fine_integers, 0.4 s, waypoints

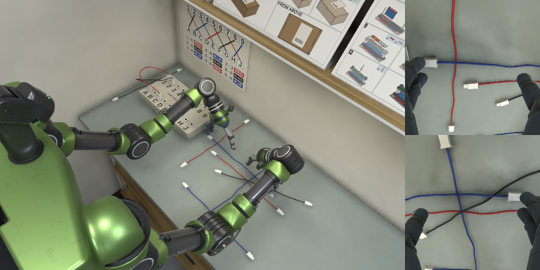R 691 -122 54, 1 14 -99, -7 -99 -14, 122, tips 0 -70 145, 12 69 146, -12 69 147. L 705 115 54, 0 -15 -99, 3 -99 14, 122, tips 0 70 146, 12 -69 146, -12 -69 147. Base. Camera 4 -576 1218, 43 49 -76, 75 -66 0
69088,-12172,5424,-30000,1037,-67,12208,0,-7018,14547,1151,6929,14647,-1152,6871,14676,70511,11453,5445,29959,374,-92,12201,0,7017,14560,1152,-6896,14638,-1151,-6891,14676,0,0,0

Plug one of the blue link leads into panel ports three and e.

69395,-11662,5011,-29985,1430,-76,12212,0,-7016,14550,1151,6921,14653,-1151,6925,14644,70398,10865,4853,29960,375,-92,12165,0,7010,14565,1151,-6907,14629,-1151,-6856,14686,2,-5,-2
